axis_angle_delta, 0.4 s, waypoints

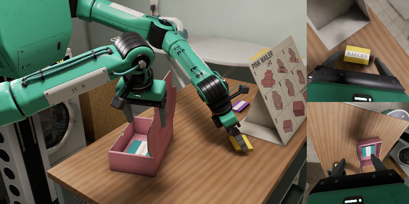R 632 -171 229, -7 31 -95, -99 -17 2, 80. L 805 139 35, 40 25 -88, 52 -86 0, 110. Base. Camera 987 -801 633, -42 79 -44, 89 45 -5

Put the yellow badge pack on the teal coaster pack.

right position: 0.0 0.0 0.0; rotation: -0.89 0.45 0.09 0.1
left position: 0.9 0.6 -1.7; rotation: 0.24 -0.92 -0.32 0.2
base: 0.0 0.0 0.0
